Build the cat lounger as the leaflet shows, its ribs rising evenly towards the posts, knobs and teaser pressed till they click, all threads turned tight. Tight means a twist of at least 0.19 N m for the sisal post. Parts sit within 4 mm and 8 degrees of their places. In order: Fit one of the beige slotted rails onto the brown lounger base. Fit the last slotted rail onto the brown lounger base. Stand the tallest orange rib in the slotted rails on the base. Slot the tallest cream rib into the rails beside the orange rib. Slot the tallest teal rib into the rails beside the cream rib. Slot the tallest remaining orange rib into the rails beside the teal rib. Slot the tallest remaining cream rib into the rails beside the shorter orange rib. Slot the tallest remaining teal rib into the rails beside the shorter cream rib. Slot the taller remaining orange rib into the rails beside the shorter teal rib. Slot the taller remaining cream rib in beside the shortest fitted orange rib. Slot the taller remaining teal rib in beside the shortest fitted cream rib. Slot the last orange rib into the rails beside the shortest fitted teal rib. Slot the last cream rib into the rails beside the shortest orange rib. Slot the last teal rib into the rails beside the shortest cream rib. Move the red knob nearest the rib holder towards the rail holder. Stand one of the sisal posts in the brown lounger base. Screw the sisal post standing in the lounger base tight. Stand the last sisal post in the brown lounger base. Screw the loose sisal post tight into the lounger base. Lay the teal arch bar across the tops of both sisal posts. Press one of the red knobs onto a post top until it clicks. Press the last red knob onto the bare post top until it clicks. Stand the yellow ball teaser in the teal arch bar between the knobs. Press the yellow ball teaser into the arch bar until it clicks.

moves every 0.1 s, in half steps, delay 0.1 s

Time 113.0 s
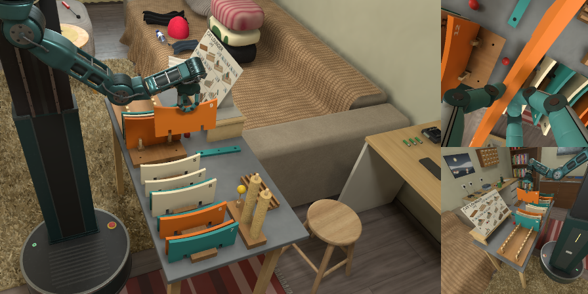C541 R491729565502600502533501406002t500480653i503502650m496502651e435692529

R429484586
R425488584499498502500
R424492583498496503500
R423496580498494503500
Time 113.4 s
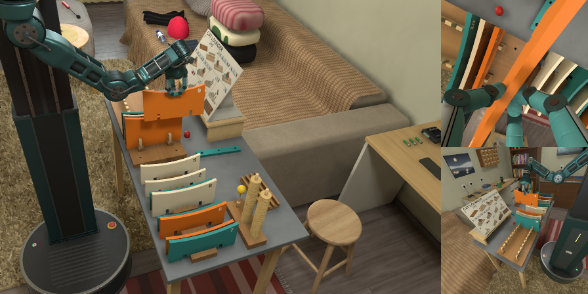C541 R477725583502600500533500406002t500480653i503502650m496502651e428696539

R419502578500494504500
R419510575500494504500
R421518572501494503500
R428532567503494502500
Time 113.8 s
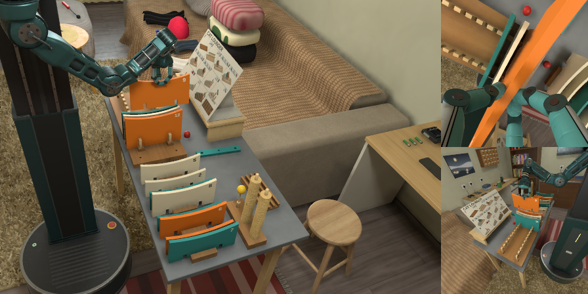C541 R460725600500600499537499407002t500480653i504502650m496502651e420697547

R439550557
R462574538
R481594521504500500500
R495604509505502499500
